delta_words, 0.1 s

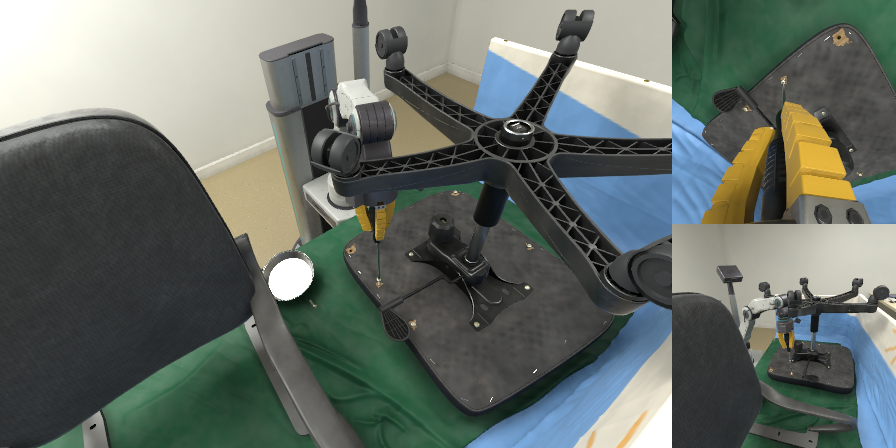R 43 545 472, 2 99 -13, -13 14 98, 16. Camera 1549, -6 74 67, 100 9 0

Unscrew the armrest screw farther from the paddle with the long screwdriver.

R down 3 ccw 28 tipleft 4 close 12
